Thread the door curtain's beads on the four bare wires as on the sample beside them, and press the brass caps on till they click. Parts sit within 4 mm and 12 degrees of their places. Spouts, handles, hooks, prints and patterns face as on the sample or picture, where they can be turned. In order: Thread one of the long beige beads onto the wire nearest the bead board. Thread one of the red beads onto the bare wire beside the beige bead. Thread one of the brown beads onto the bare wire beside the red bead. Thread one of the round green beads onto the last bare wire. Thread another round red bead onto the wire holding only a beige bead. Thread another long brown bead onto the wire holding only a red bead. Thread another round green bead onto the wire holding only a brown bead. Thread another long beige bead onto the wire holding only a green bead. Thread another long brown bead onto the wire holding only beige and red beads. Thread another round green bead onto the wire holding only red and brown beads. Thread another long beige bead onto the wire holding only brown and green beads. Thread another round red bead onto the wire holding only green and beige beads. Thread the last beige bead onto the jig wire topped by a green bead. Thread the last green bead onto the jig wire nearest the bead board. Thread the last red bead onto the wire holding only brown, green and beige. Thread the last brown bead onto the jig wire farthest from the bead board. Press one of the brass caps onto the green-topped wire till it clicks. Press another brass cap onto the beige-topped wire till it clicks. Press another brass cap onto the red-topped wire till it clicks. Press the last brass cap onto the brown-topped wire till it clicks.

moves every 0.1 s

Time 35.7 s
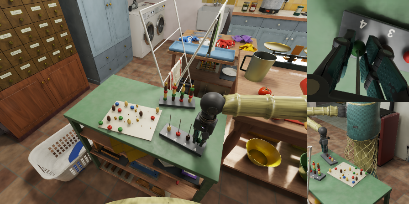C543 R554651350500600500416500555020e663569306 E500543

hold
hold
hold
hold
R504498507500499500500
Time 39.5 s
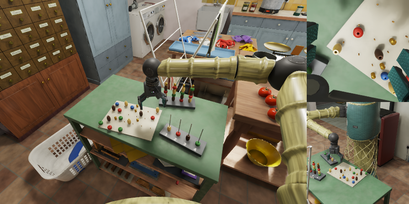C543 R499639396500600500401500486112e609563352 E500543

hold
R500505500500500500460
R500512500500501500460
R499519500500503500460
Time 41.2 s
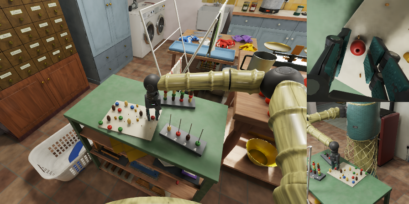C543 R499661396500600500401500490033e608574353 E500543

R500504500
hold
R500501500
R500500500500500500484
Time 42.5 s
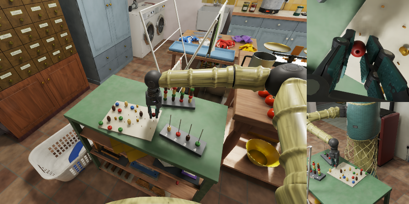C543 R501651394500600501400500495020e610570353 E500543

R514453486499516500500e518476489
R518454482500522500500e522479486
R522457479500525499500
R526460476499526500500
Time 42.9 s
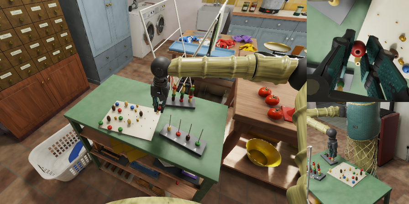C543 R509631386500600501404499528020e619559346 E500543

R529468473499525500500
R530477472499521500500
R526488477499515499500
R518498483499509499500
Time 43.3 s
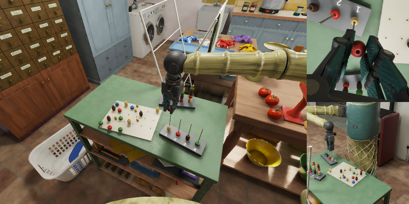C542 R521623376500600501415499553020e632553337 E500543

R509502491
R502501497499501500500
hold
hold
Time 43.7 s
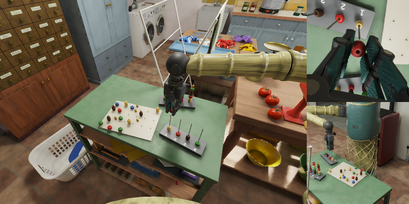C543 R522623374500600500416500555020e635553335 E500543

R497501496
R496502493e498504502
R496504494
R498506498
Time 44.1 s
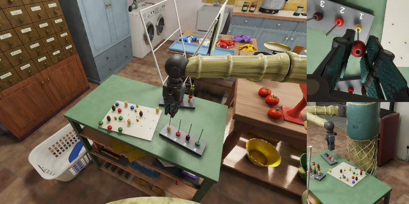C543 R521624372500600500416500555020e634554335 E500543

R499508500
R500510500
R500516499
R500523499
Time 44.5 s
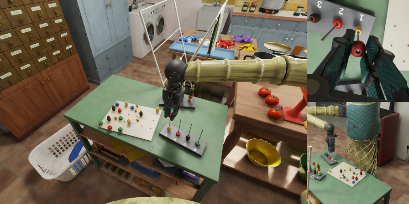C542 R521631372500600500416500555020e634556336 E500543

R499530500
R499533500e499519504
R500532500
R500527500
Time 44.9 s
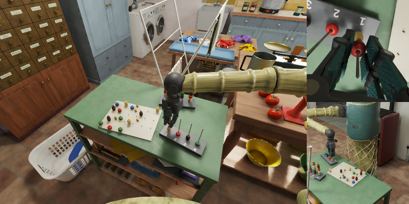C543 R521644372500600500416500555020e633563337 E500543

R500517500
R500508500500500500513
hold
R499500499
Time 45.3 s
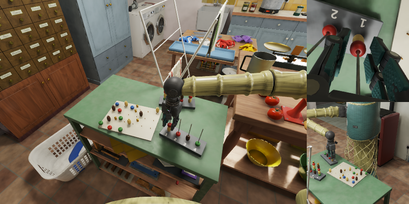C543 R521648372500600500416500555033e633565338 E500543

hold
hold
R500500500
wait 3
R500490500
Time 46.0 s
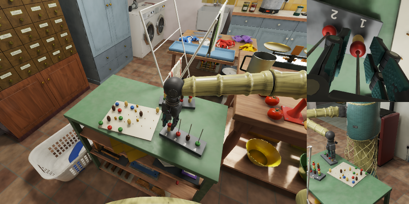C543 R521648372500600500416500555034e633565338 E500543

R500478500500500500497
R499463500
R499453500e502479495
R498452500e500480496
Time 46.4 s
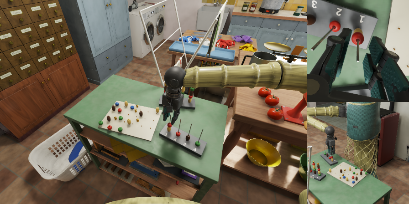C543 R521633372500600500416500555030e634558336 E500543

R496458503e496481499
R485471512e485484508
R472487521e471492519
R462501528e462500526
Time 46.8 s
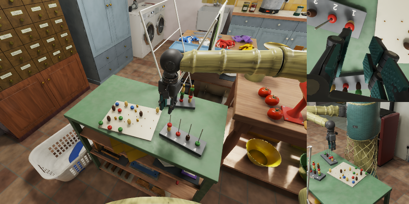C542 R514620377500600500416500555030e628552340 E500543

R458511531e457505528
R459519531501500500500e458509526
R461525530e458513524
R463531529e461516521
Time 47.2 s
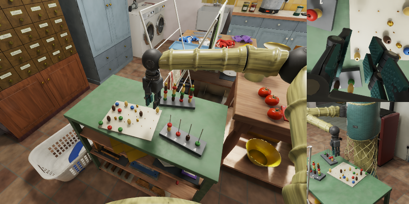C543 R497628390500600499416501555030e609555351 E500543

R466535526e462520519
R471539522e466523516
R475541519e470523513
R483535513e481520508
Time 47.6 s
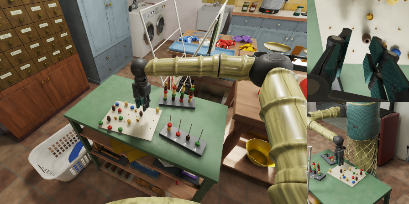C543 R484644400500600499416501555030e594564358 E500543

R490525508
R497513503
R499504501
hold
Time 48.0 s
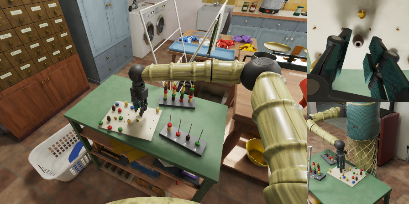C543 R481651403500600500416500555030e590568360 E500543

hold
R500509499
R500518499
R500520499
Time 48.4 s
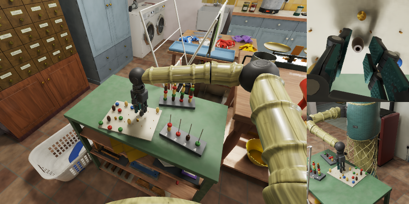C543 R481656403500600500416500555030e590570360 E500543

R500515500
R500509500
R499505500
hold
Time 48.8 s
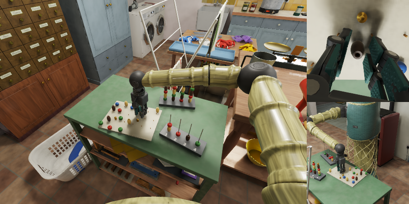C543 R481659403500600500416500555030e590572360 E500543

hold
R500499499500500500483
hold
R500500500
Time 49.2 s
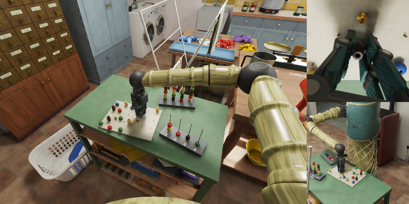C543 R481659402500600500416500555017e590572360 E500543

hold
hold
hold
R501490499
R504480498
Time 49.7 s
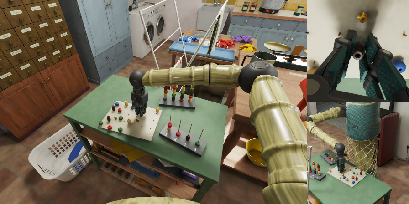C543 R482656402500600500416500555017e590571360 E500543

R514469492
R524465485e530482489
R533463481e538482485
R536465478
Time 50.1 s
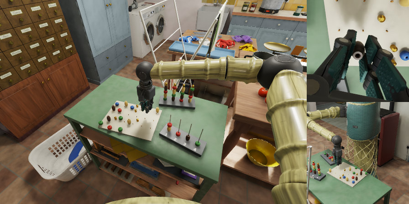C543 R492642396499600501416499555017e601564356 E500543

R538467477
R539469476
R540471476
R540472475e541490474
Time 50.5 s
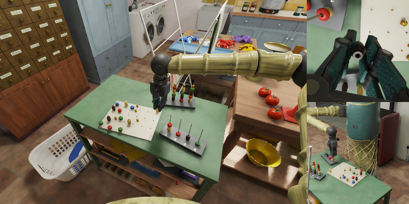C543 R510629385499600501416499555017e619555346 E500543

R541475473
R541477472
R541482470
R538489470
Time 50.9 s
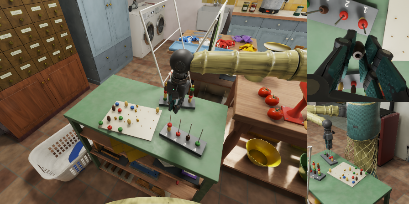C542 R527620373499600501416499555017e637552332 E500543

R528499475
R516507482
R506507491
hold
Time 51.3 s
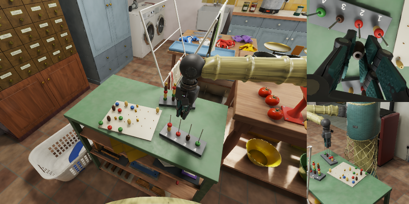C543 R533621366500600500416500555017e646553325 E500543

hold
R497501496
R495502493
R496504495
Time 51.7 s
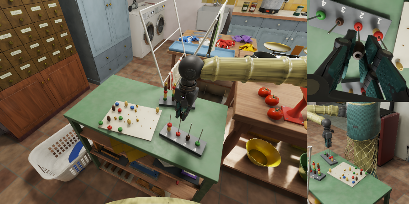C543 R532622365500600500416500555017e645553325 E500543

R498505498
R499508499e499507502
R499511500e500508502
R500519500e501512502
